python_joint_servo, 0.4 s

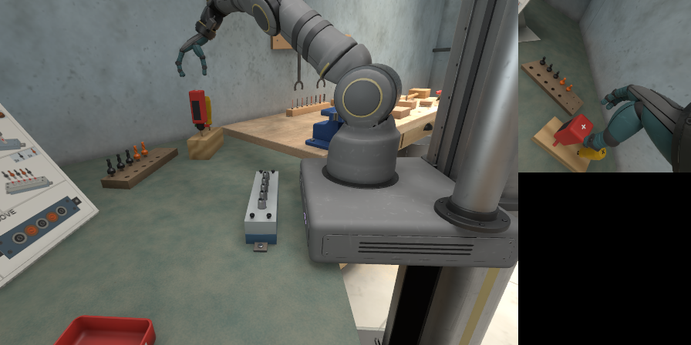R joints 27 45 -45 48 61 76 -58, 506 -359 1142, -1 1 -100, 100 -6 -1, 62, tips 13 2 104, 20 77 106, 5 76 105. Torso joints 579. Base. Camera 214 516 1167, 10 -91 -39, -100 -9 -4
arm.servo_j([0.468, 0.785, -0.793, 0.840, 1.067, 1.318, -1.008])
arm.gripper.move(0.062)
arm.move_thumb(0.013, 0.002, 0.104)
arm.move_index(0.020, 0.077, 0.106)
arm.move_middle(0.005, 0.076, 0.105)
torso.move(0.579)
base.move(0.000, 0.000, 0.000)

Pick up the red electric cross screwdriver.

arm.servo_j([0.489, 0.804, -0.783, 0.817, 1.078, 1.309, -1.011])
arm.move_index(0.020, 0.077, 0.105)
arm.move_middle(0.005, 0.077, 0.105)
